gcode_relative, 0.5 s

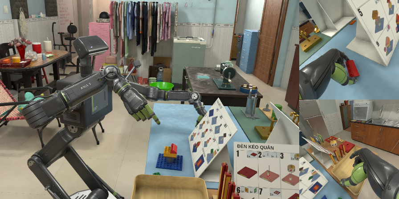R 526 -294 352, 50 41 -76, 64 -77 0, 54, tips 15 0 124, 14 94 125, 7 43 74, -10 40 66, -21 39 60. L 611 363 18, -7 -30 -95, -97 22 0, 39, tips 15 -8 124, 15 -81 125, 6 -43 72, -10 -40 64, -21 -39 57. Base. Camera 850 -1145 739, -35 88 -33, 92 38 3

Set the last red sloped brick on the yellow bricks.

T1 G91 G1 X0.0 Y0.0 Z0.0 A0.0 B0.0 C0.0 S53.6
T2 G91 G1 X0.0 Y0.3 Z14.6 A0.0 B0.0 C0.0 S24.3
T2 M100 (thumb) 0.7 -2.1 -1.0
T2 M100 (index) -0.2 2.6 -1.1
T2 M100 (middle) 0.0 -0.1 -5.1
T2 M100 (ring) 0.1 0.0 -4.8
T2 M100 (little) 0.2 -0.8 -3.1
